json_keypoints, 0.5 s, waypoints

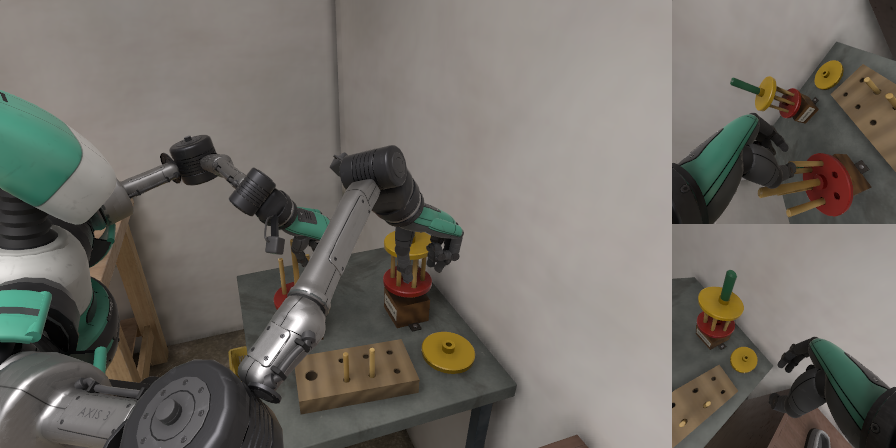R 620 -201 302, 1 0 -100, 99 17 1, 41, tips 15 19 125, 23 74 126, 6 75 125, -10 40 66, -21 39 59. L 517 25 213, 4 33 -94, -99 13 0, 10, tips 15 -29 125, 15 -64 125, 7 -44 75, -10 -40 66, -21 -39 60. Base. Camera 296 -659 687, 32 81 -48, 92 -39 -4
{"right": {"points": [618.4, -200.2, 422.3, 589.8, -205.7, 302.0, 649.7, -195.7, 302.6], "thumb": [14.9, 18.7, 124.6], "index": [23.3, 74.0, 125.6], "middle": [6.4, 74.8, 125.4], "ring": [-10.1, 40.1, 65.9], "little": [-21.1, 39.3, 59.4]}, "left": {"points": [512.1, -14.7, 326.5, 502.3, 26.8, 213.3, 531.6, 22.9, 213.2], "thumb": [14.6, -29.2, 124.6], "index": [15.2, -63.9, 125.4], "middle": [6.5, -43.8, 74.6], "ring": [-9.6, -40.3, 65.8], "little": [-21.4, -39.0, 59.8]}, "base": [0.0, 0.0, 0.000]}

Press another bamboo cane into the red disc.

{"right": {"points": [618.3, -200.2, 422.2, 589.8, -205.8, 301.9, 649.5, -195.8, 302.6], "thumb": [14.8, 18.8, 124.6], "index": [23.4, 74.0, 125.6], "middle": [6.4, 74.4, 125.4], "ring": [-10.1, 40.1, 65.6], "little": [-21.5, 39.4, 58.6]}, "left": {"points": [523.1, -143.1, 259.6, 539.0, -103.3, 146.6, 561.0, -123.3, 146.5], "thumb": [14.8, -29.7, 124.6], "index": [15.2, -63.8, 125.4], "middle": [6.5, -43.7, 74.6], "little": [-21.2, -39.0, 59.9]}, "base": [-0.1, 0.1, 0.000]}
